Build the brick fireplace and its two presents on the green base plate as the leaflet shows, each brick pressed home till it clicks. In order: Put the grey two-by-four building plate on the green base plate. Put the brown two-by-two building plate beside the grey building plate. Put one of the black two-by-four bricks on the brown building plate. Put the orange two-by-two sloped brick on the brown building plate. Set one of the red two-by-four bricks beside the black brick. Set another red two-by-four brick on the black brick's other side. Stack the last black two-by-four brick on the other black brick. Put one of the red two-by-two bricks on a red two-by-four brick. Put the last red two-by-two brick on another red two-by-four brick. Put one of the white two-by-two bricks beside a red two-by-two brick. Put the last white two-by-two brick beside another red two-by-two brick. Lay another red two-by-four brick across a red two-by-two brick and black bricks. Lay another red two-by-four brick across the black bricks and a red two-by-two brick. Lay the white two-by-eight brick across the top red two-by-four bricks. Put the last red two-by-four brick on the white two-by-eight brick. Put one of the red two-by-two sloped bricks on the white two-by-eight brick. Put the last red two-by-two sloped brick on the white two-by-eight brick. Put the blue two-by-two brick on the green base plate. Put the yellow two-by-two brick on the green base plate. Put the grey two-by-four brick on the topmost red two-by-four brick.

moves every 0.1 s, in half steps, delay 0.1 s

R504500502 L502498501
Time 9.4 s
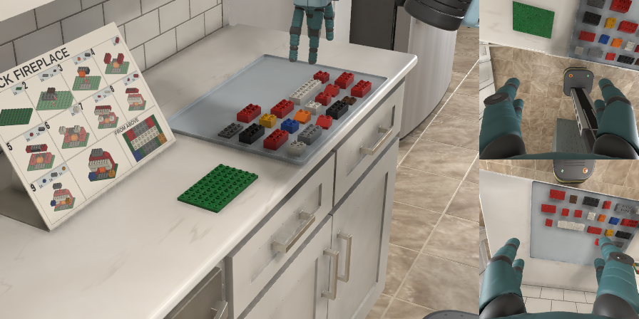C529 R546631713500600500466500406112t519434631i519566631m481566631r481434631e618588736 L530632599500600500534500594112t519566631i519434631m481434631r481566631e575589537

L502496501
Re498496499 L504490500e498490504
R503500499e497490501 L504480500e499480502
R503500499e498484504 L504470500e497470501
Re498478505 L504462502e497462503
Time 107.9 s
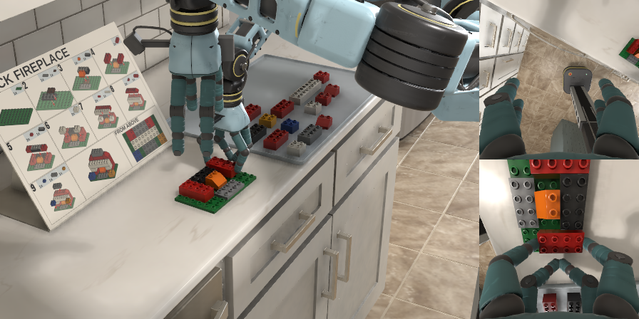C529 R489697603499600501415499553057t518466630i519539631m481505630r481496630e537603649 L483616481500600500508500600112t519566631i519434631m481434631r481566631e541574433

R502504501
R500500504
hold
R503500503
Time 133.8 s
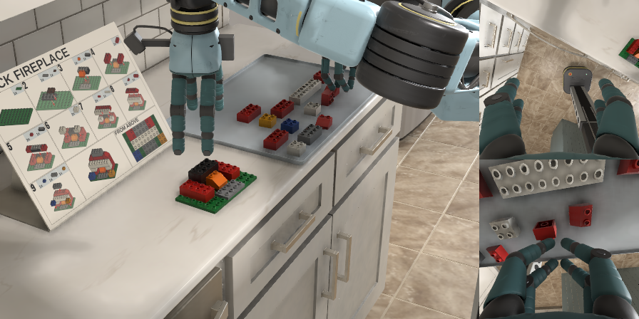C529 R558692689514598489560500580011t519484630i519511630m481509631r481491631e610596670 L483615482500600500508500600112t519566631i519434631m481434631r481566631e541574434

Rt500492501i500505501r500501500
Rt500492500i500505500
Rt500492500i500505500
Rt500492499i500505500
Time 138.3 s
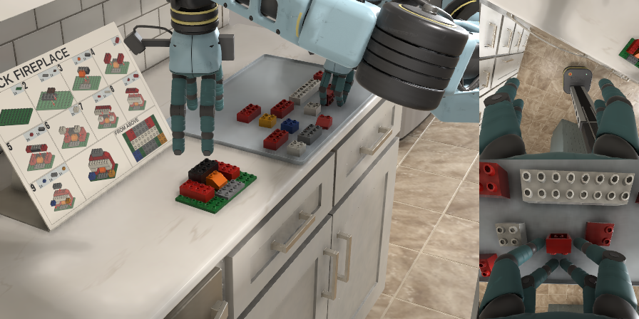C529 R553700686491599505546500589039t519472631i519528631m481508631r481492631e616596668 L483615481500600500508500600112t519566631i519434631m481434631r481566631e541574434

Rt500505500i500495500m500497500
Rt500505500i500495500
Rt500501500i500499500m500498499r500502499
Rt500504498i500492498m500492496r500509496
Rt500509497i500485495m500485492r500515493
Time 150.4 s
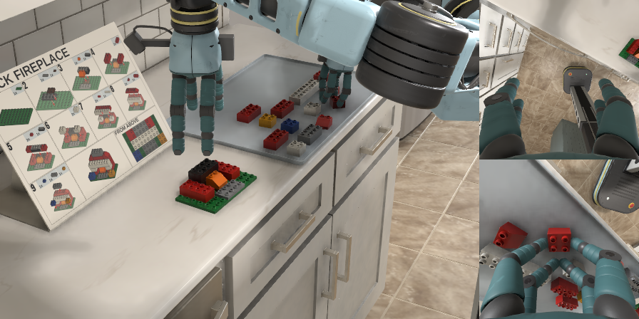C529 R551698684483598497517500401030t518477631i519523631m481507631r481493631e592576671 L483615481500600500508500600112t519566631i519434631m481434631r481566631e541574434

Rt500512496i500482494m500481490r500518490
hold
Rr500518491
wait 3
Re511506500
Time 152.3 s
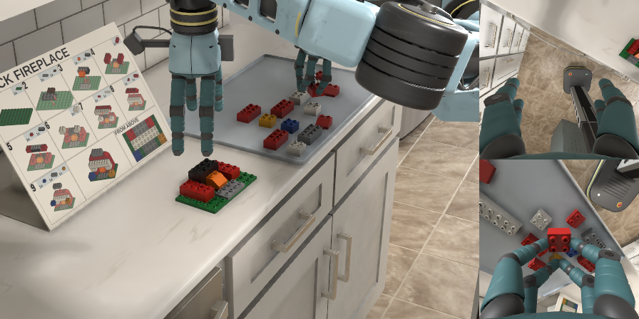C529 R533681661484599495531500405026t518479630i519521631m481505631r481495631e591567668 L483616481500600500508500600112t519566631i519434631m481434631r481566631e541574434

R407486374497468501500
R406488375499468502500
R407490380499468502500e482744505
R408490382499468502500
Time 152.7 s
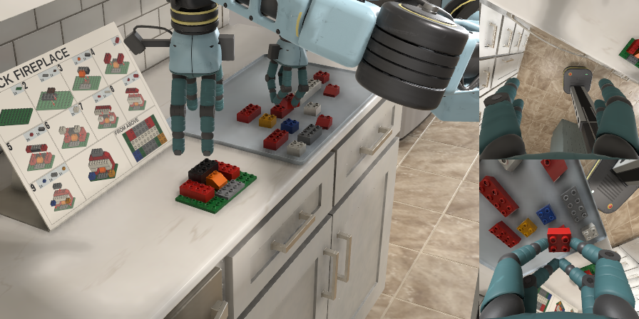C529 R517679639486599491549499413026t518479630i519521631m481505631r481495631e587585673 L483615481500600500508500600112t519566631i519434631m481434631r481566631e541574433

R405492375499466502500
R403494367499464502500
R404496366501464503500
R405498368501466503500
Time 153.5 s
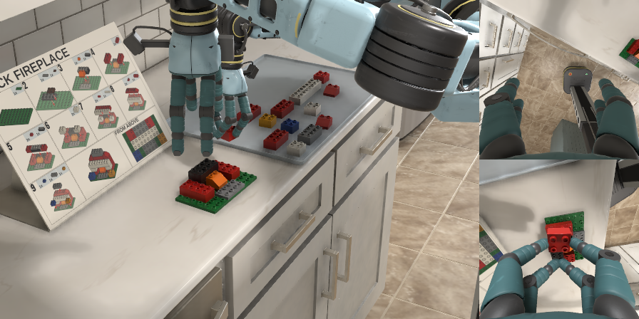C529 R484678597490598485577498437026t518479630i519521631m481505631r481495631e556635649 L483616481500600500508500600112t519566631i519434631m481434631r481566631e541574433

R426512395501480503500
R438518413501484503500
R452524435t500510498i500482494
R467528457501494503500
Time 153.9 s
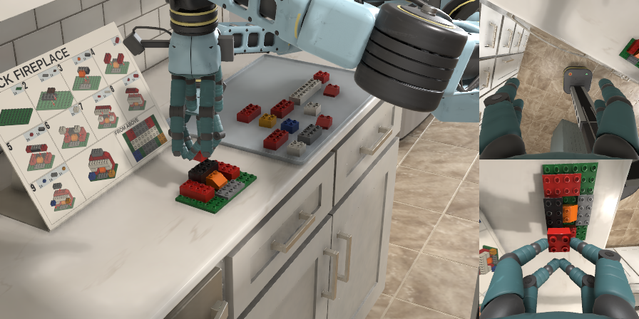C529 R471680580493599485584498446026t518479630i519521631m481505631r481495631e540635632 L483616481500600500508500600112t519566631i519434631m481434631r481566631e541574433

R483528479
R494522493498498504500
hold
R503506503
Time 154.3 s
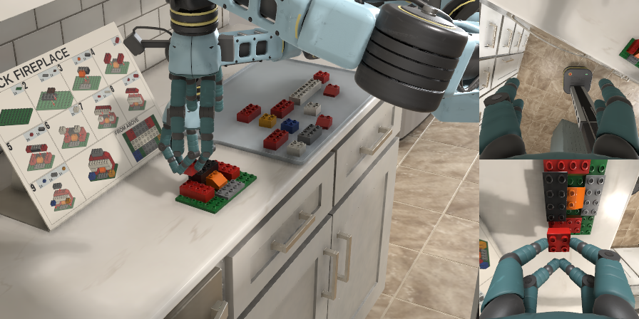C529 R468684575492598484585498448026t518479631i519521631m481505631r481495631e537635625 L483616481500600500508500600112t519566631i519434631m481434631r481566631e541574433

hold
hold
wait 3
R502498505
hold
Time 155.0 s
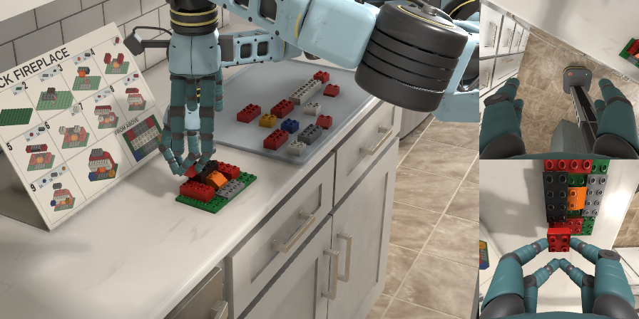C529 R468685576492598484585499448026t518479631i519521631m481505631r481495631e537635626 L483616481500600500508500600112t519566631i519434631m481434631r481566631e541574433

hold
hold
R501504503501500503500
R500510504t500517493i500473487m500474483r500526483
R502520505501500503500t500525489i500463479m500465473r500535473
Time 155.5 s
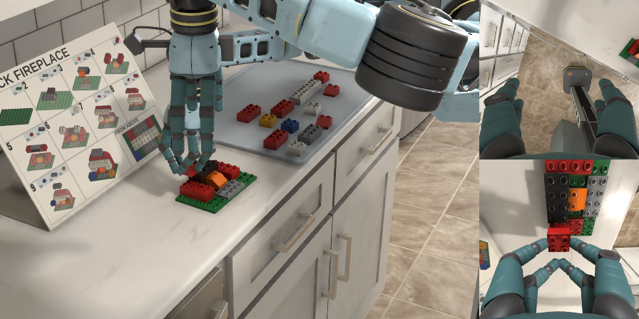C529 R468685576491598484585499448026t518479631i519521631m481505631r481495631e537635626 L483616481500600500508500600112t519566631i519434631m481434631r481566631e541574433

R503526503t500525488i500463478m500464472r500536472
R504526502t500525489i500462478r500536472
R502520501
R502512501
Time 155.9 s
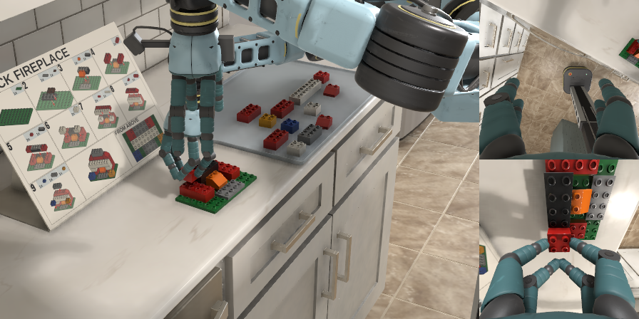C529 R467689577490598485585500448025t518480630i519521631m481505631r481495631e538636626 L483616481500600500508500600112t519566631i519434631m481434631r481566631e541574433

hold
hold
hold
hold
R503500503500502500500
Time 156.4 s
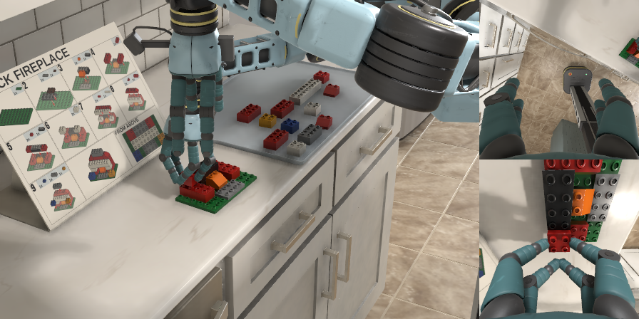C529 R467691576490598485585500448025t518480630i519521631m481505631r481496631e538636625 L483616481500600500508500600112t519566631i519434631m481434631r481566631e541574433

R503502503
R503506503499502497500
R504508502
R504506502
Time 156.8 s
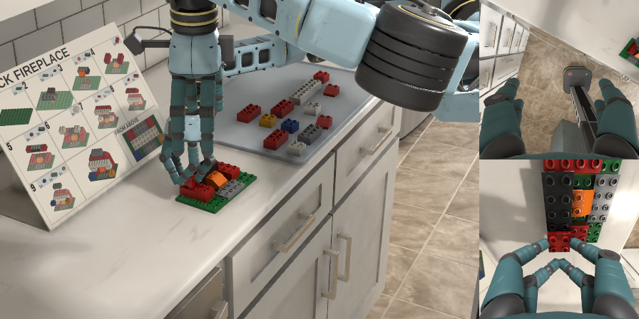C529 R467692577491598484585499447025t518480630i519521631m481505631r481496631e538636625 L483616481500600500508500600112t519566631i519434631m481434631r481566631e541574433

hold
R504500500
R505500498
R501500498
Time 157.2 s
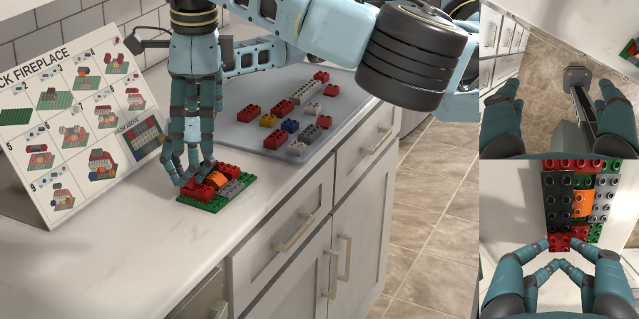C529 R468692577491598484585499447025t518480630i519521631m481505631r481496631e538637625 L483616481500600500508500600112t519566631i519434631m481434631r481566631e541574433

R497500503
R498500505
R503500508
R505502504
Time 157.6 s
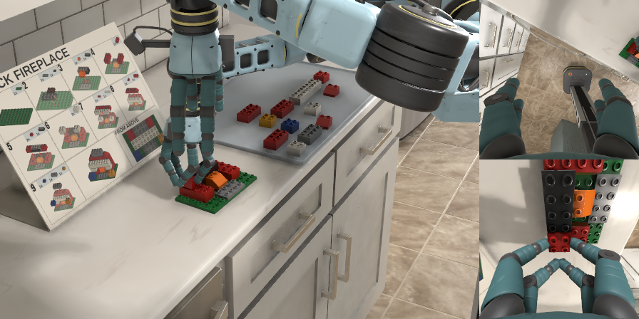C529 R467692577492598484585499447025t518480630i519521631m481505631r481496631e538636625 L483616481500600500508500600112t519566631i519434631m481434631r481566631e541574433

R506506501
R504516500
R504524500
R504524500
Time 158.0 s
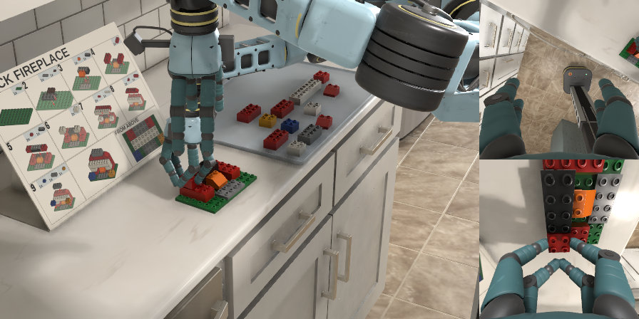C529 R467693577491598484585499447025t518480630i519521630m481505631r481496631e538637625 L483615481500600500508500600112t519566631i519434631m481434631r481566631e541574433

hold
R504508502
R504500502
R504500502
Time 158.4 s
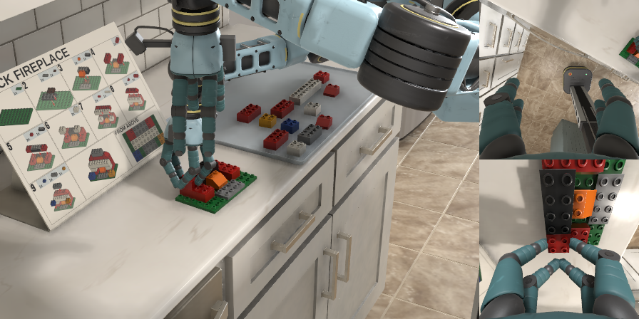C529 R467693577491598485585499447025t518479630i519520630m481505631r481496631e538637624 L483616481500600500508500600112t519566631i519434631m481434631r481566631e541574434

R504500502
hold
hold
hold
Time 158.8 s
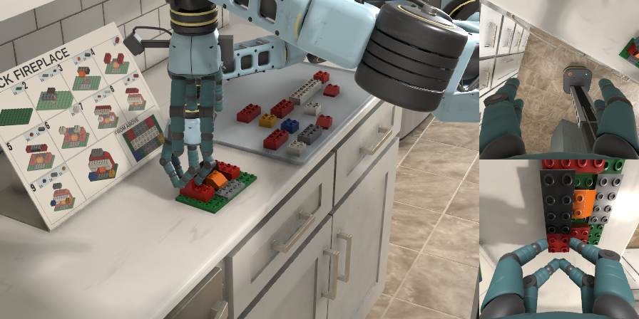C529 R467693577491598485585499447025t518479630i519520630m481505631r481496631e538637625 L483616481500600500508500600112t519566631i519434631m481434631r481566631e541574433

hold
Rt500491500i500501499
Rt500485500i500509500
Rt500483499i500509499
Ri500510500
Rt500502501m500464472
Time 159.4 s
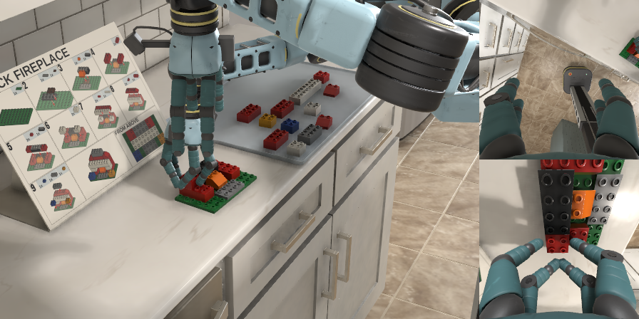C529 R468693577491598484585499447042t518467630i519525630m481505631r481496631e538637625 L483616481500600500508500600112t519566631i519434631m481434631r481566631e541574433

R502498501t500508501i500501501
hold
hold
Ri500499501
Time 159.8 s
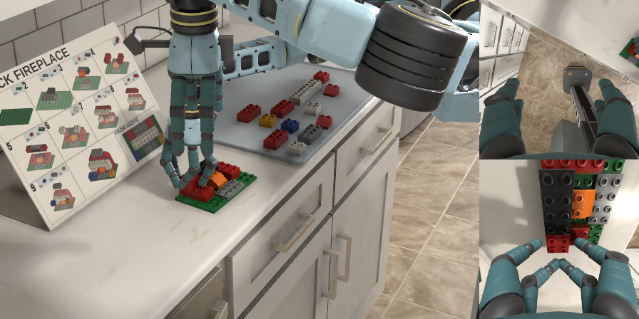C529 R468693577491598484585499447044t518470630i519530630m481505631r481496631e538637625 L483616481500600500508500600112t519566631i519434631m481434631r481566631e541574433

Rt501501501
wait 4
R504488502
R506476507
R515466524500496500500
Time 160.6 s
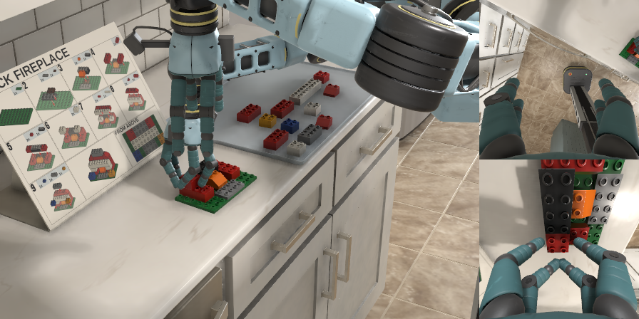C529 R468693577491598484585499447041t519471631i519529631m481505631r481496631e538637625 L483616481500600500508500600112t519566631i519434631m481434631r481566631e541574433

R528462550500490500500
R549468581502484501500
R563474609503478499500
R577484628503470497500e570490599
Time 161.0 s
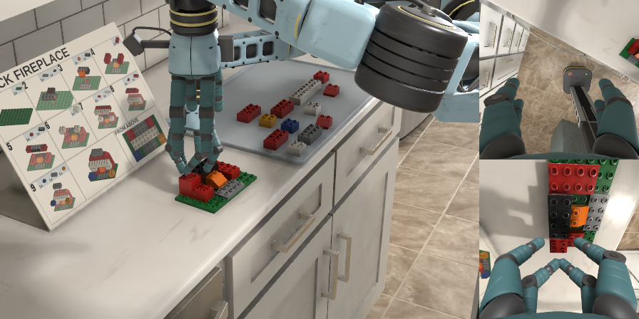C529 R471687583491598484587500451041t519471631i519529631m481505631r481496631e542636633 L483616481500600500508500600112t519566631i519434631m481434631r481566631e541574433

R580488636503466497500
R583494638503460497500
R583498639506458496500
R583500639506454496500
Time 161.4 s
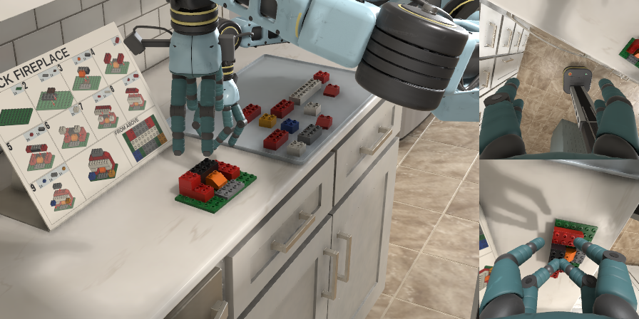C529 R484685605494599485595501468041t519471631i519529631m481505631r481496631e555633650 L483615481500600500508500600112t519566631i519434631m481434631r481566631e541574433

R583500639506454496500
R583500638505452498500
R583500638507450499500
R582498637507448499500
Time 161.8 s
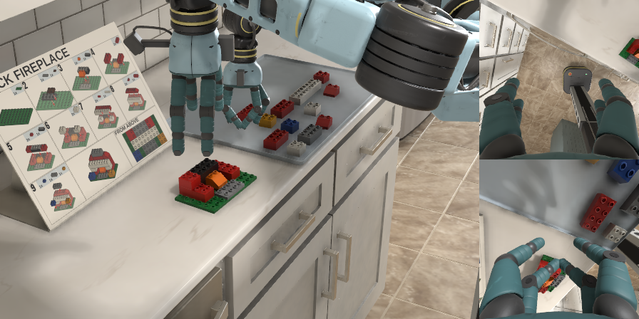C529 R498685629499599487600500494041t519471631i519529631m481505631r481496631e570623664 L483616481500600500508500600112t519566631i519434631m481434631r481566631e541574433

R582498637507448499500
R582498637506448501500
R582498637506448501500
R582498637507450503500
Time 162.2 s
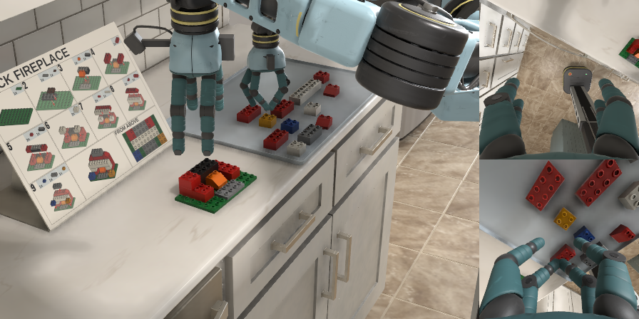C529 R512685652502600491597500524041t519471631i519529631m481505631r481496631e582607672 L483615481500600500508500600112t519566631i519434631m481434631r481566631e541574433

R582496635507450503500
R582496635505452502500
R582496635505452502500
R582498637505454502500
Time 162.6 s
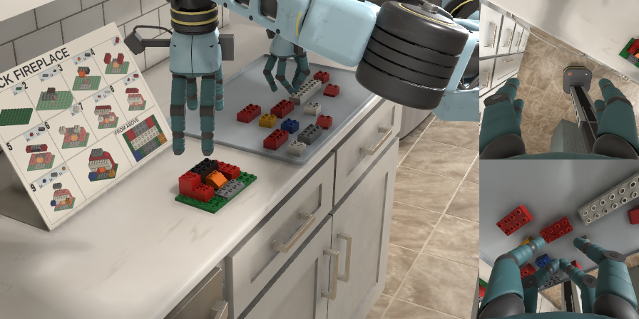C529 R526685676502600495586500552041t519471631i519529631m481505631r481496631e589590674 L483615481500600500508500600112t519566631i519434631m481434631r481566631e541574433

R582500637505458502500
R581502634505462502500
R578506629505466504500
R573510618503470503500
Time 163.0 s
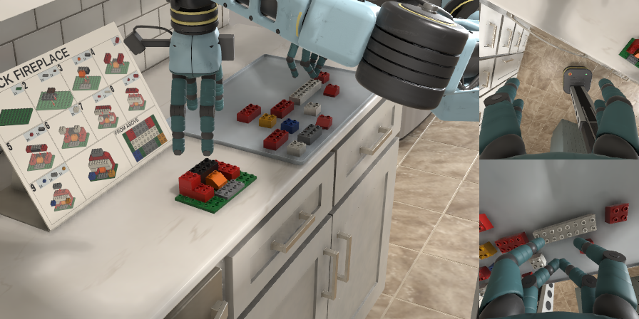C529 R539685699501600498570501571041t519471631i519529631m481505631r481496631e592583673 L483615481500600500508500600112t519566631i519434631m481434631r481566631e541574433

R564514603504476502500
R550522579504482502500
R538528556503488499500
R523528532503492499500
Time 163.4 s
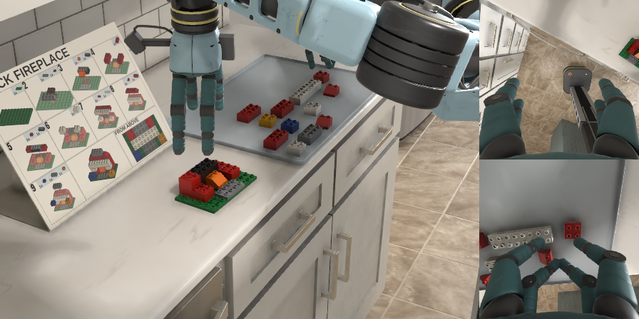C529 R550688718499600499559501581041t519471631i519529631m481505631r481496631e592587673 L483615482500600500508500600112t519566631i519434631m481434631r481566631e541574433

R511524514
hold
hold
hold
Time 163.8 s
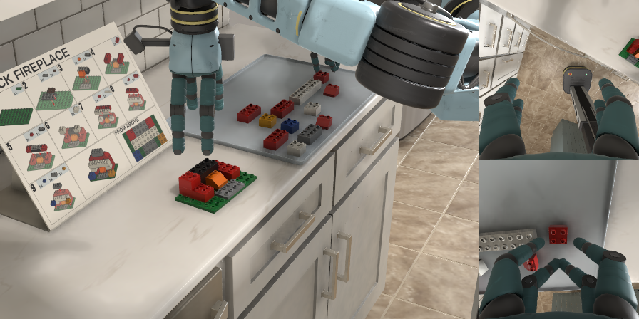C529 R553692722500600500556500583041t519471631i519529631m481505631r481496631e591592674 L483615482500600500508500600112t519566631i519434631m481434631r481566631e541574433

hold
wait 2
R501498494
hold
hold
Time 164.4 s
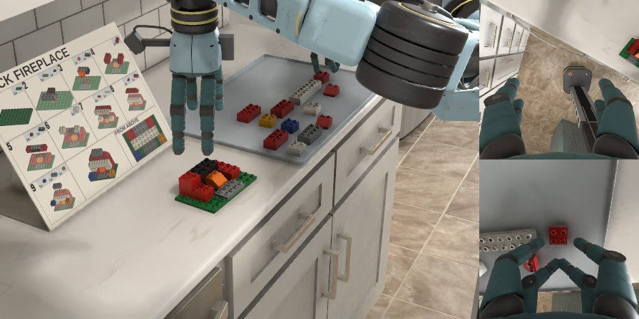C529 R553693722500600500556500583041t519471631i519529631m481505631r481496631e591592674 L483615482500600500508500600112t519566631i519434631m481434631r481566631e541574434

hold
hold
R501508498
R501516498
R502524496
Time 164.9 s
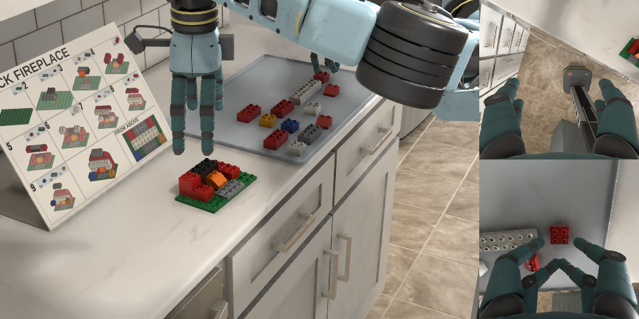C529 R553693722500600500556500583041t519471631i519529631m481505631r481496631e591592674 L483615482500600500508500600112t519566631i519434631m481434631r481566631e541574434

R502526496
R502524496
R501518498
R501510498
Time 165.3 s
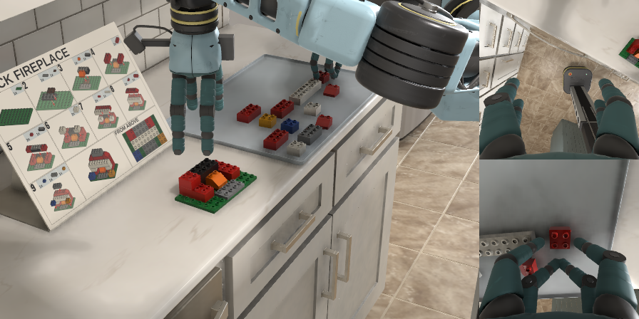C529 R553697722500600500556500583041t519471631i519529631m481505631r481496631e590595674 L483615482500600500508500600112t519566631i519434631m481434631r481566631e541574433

R501504498
hold
hold
hold
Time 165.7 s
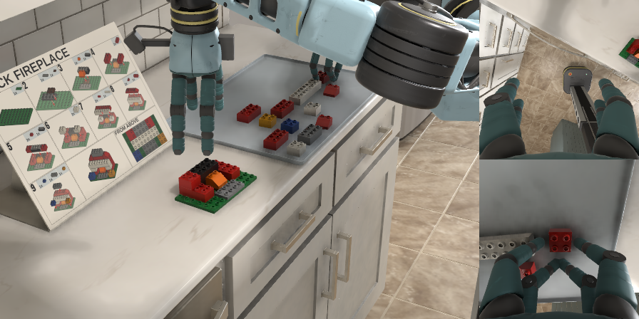C529 R552699721500600500556500583041t519471631i519529631m481505631r481496631e590597674 L483615482500600500508500600112t519566631i519434631m481434631r481566631e541574433

Rt500506500i500495500m500500501r500500501
Rr500499501
R503498499t500506500i500495500m500501500r500499500
Rt500506500i500495500
Rt500506500i500495500m500499499
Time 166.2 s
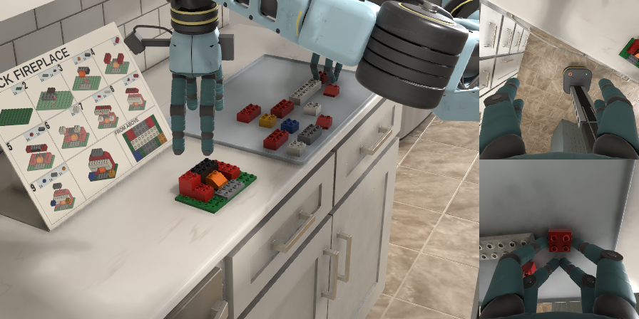C529 R552699721500600500556500583031t519477631i519525631m481507632r481493632e590597674 L483615482500600500508500600112t519566631i519434631m481434631r481566631e541574433

Rt500502499i500497499m500497498r500503498
Rt500506497i500490497m500490495r500510495
Rt500510496i500483494m500483492r500516492
Rt500512495i500481493m500482490r500518490
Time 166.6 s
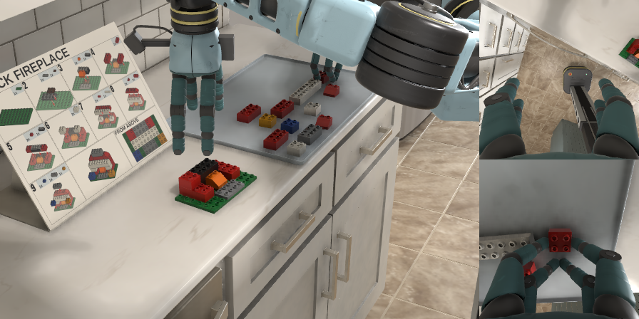C529 R553699722500600500556500583028t519479631i519523631m481506631r481494631e590597674 L483615482500600500508500600112t519566631i519434631m481434631r481566631e541574433

Rm500482491
Rt500511497r500518491
hold
R502492496
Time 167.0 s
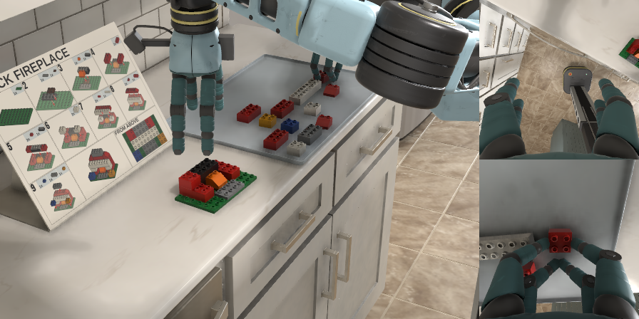C529 R553699722500600500556500583026t519480630i519523631m481505631r481495630e590597674 L483615482500600500508500600112t519566631i519434631m481434631r481566631e541574434

R502482496
R498464490
R492442479500496500500
R477430453499490502500
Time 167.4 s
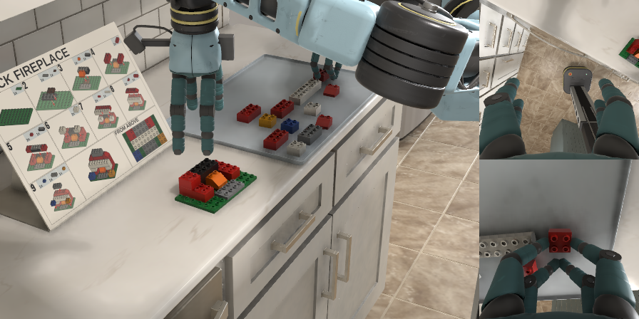C529 R552697721500600500556500583026t519480631i519522631m481505631r481495631e590594674 L483615482500600500508500600112t519566631i519434631m481434631r481566631e541574434

R459428420500480500500
R442438393500470500500
R432452376498460499500
R428464367498452499500
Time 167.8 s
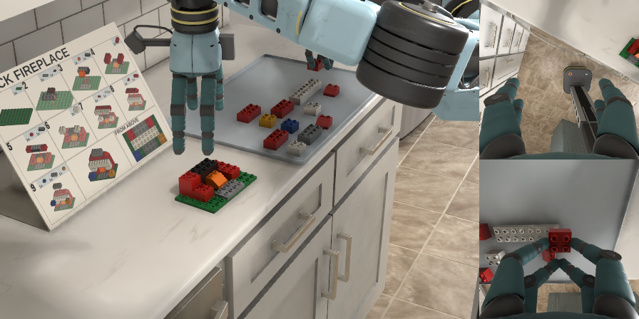C529 R546685710500600501547499588026t519480631i519522631m481505631r481495631e593582673 L483615482500600500508500600112t519566631i519434631m481434631r481566631e541574434

R425472364498446499500
R425478364500442500500
R425482364499440502500
R426486362499436502500
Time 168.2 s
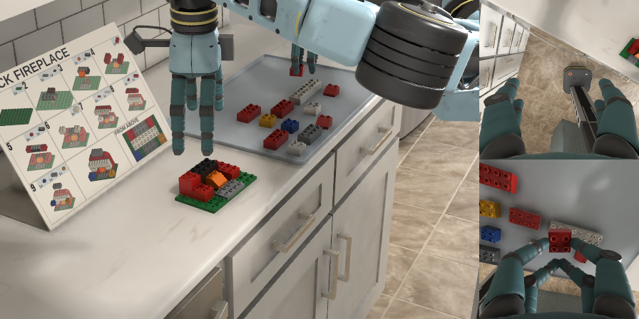C529 R533680688500600501519499598026t519480631i519522631m481505631r481495631e592579672 L483616481500600500508500600112t519566631i519434631m481434631r481566631e541574434

R426490362499434502500
R425492364499434502500
R424494366499434502500
R424496366499434502500e445642486
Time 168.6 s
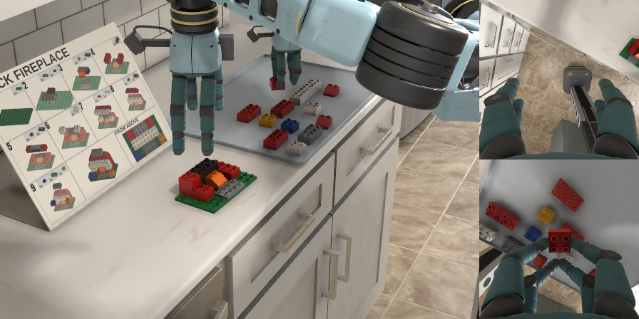C529 R520679665500600501481499598026t519480631i519522631m481505631r481495631e589590674 L483615481500600500508500600112t519566631i519434631m481434631r481566631e541574433

R424496366502436501500e428642470
R423498363501438503500
R424500361501440503500
R427502365501444503500
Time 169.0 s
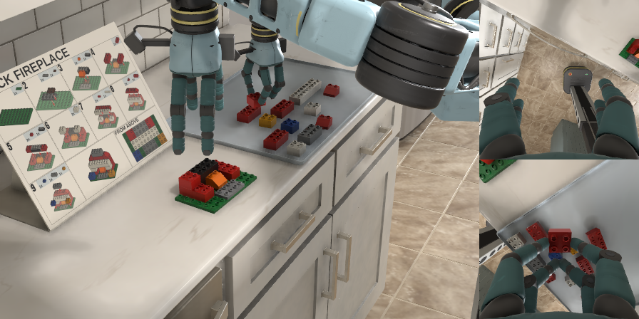C529 R507678642499600501445498584026t519480631i519522631m481505631r481495631e578614670 L483615482500600500508500600112t519566631i519434631m481434631r481566631e541574433

R428504367502450501500
R434506377499456502500
R441512391499464502500
R452518411499474502500
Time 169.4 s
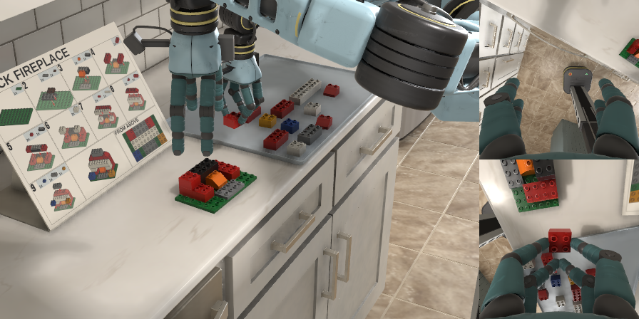C529 R494679620499600501422498563026t519480631i519522631m481505631r481495631e561627658 L483616481500600500508500600112t519566631i519434631m481434631r481566631e541574433

R465524432499482502500
R478528455499490502500
R491526476
R497520492
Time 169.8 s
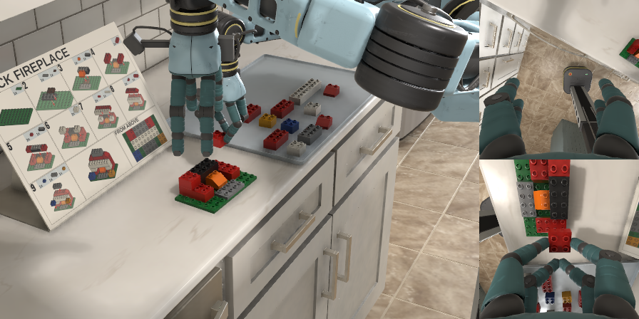C529 R486683607498600501415498552026t519480631i519522631m481505631r481495631e551631649 L483616481500600500508500600112t519566631i519434631m481434631r481566631e541574433

hold
hold
hold
hold
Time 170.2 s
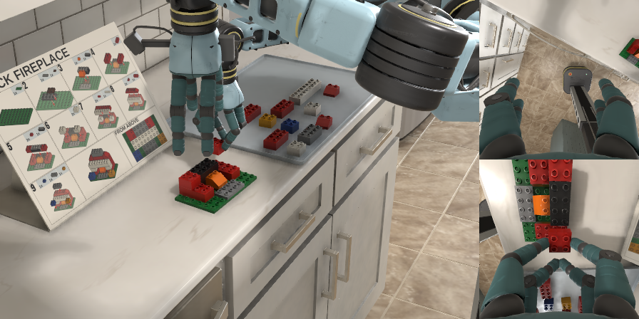C529 R485685605498600501414498552026t519480631i519522631m481505631r481495631e551632648 L483616481500600500508500600112t519566631i519434631m481434631r481566631e541574433

hold
hold
R504500502
R503500503
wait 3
R503504503t500514495i500478492m500478488r500522488
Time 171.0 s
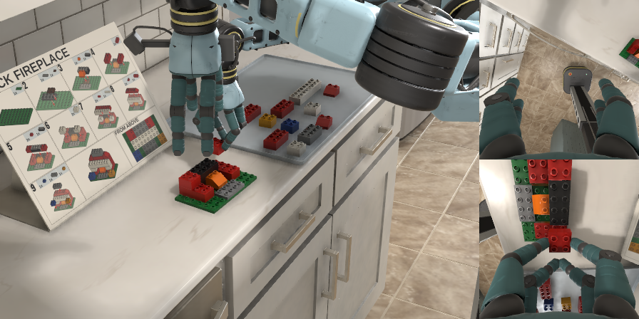C529 R486686606498600501414498552026t519480631i519522631m481505631r481495631e551632648 L483616481500600500508500600112t519566631i519434631m481434631r481566631e541574433

R505510504t499522490i500466483m500468477r500532477
R505520504t499525488i500461479m500464472r500536472
R504528502500502500500t500525488i500461478
R502530501m500464471
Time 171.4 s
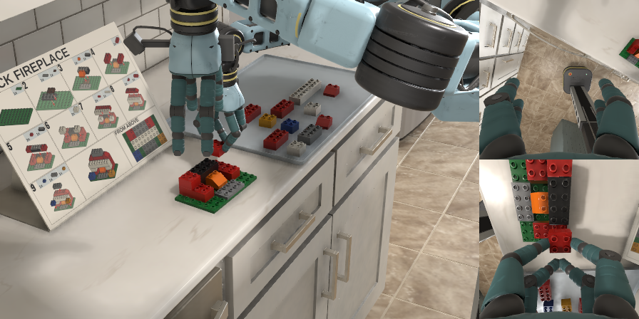C529 R486688606498600501415498552025t518481630i519522631m481505631r481496631e551633648 L483616481500600500508500600112t519566631i519434631m481434631r481566631e541574433

R502524501
R502514501500500500500
hold
hold
